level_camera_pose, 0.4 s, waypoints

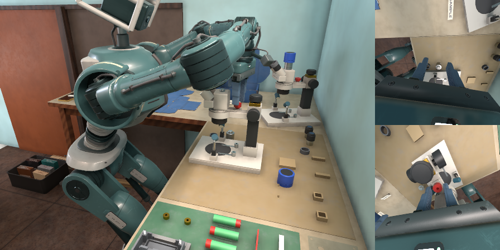R 157 264 773, -1 100 1, -58 0 -82, 29. L 193 281 1004, 0 100 0, 83 0 -55, 46. Base. Camera 472, 0 41 91, 100 1 0
R539566443499600501442500418029 L548570501500600500583500445046 B500500500

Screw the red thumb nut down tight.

R539570443498600500521501402000
